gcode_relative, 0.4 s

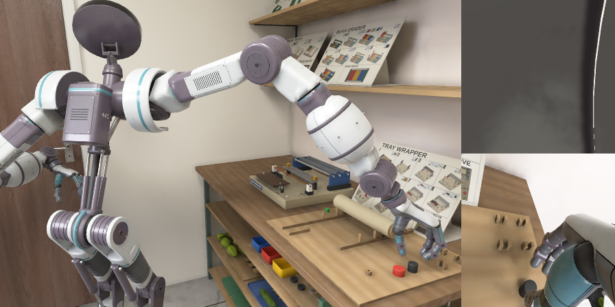R -88 -1068 891, 1 -1 -100, 5 -100 1, 37, tips 21 29 154, 33 86 155, 9 86 154. L 154 340 845, -36 -28 -89, -25 95 -19, 93, tips 21 -1 153, 30 -115 154, 6 -115 154. Base. Camera -1045 -810 1397, 93 27 -24, 28 -96 -2

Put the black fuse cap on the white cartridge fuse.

T1 G91 G1 X-2.9 Y-0.2 Z-3.7 A0.0 B0.0 C0.0 S36.5
